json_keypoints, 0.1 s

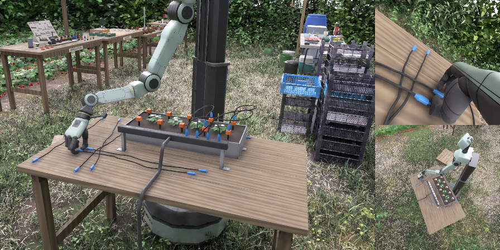R 697 159 759, 4 4 -100, 76 65 5, 10, tips 22 36 128, 23 77 131, 8 53 89, -13 48 80. Base. Camera 903 1667 1507, -43 -82 -38, -89 46 3
{"arm": {"points": [692.8, 153.9, 878.7, 685.7, 148.9, 758.0, 708.8, 168.6, 759.7], "thumb": [22.4, 35.5, 128.2], "index": [23.3, 77.5, 130.6], "middle": [7.7, 52.6, 89.5], "ring": [-13.4, 48.5, 79.7]}, "base": [0.0, 0.0, 0.000]}

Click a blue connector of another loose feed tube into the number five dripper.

{"arm": {"points": [692.2, 154.0, 875.6, 685.2, 149.2, 754.9, 708.3, 168.9, 756.6], "thumb": [22.3, 35.6, 128.2], "index": [23.8, 76.4, 130.4], "middle": [7.5, 52.8, 89.5], "ring": [-13.4, 48.7, 79.7]}, "base": [0.0, 0.0, -0.001]}
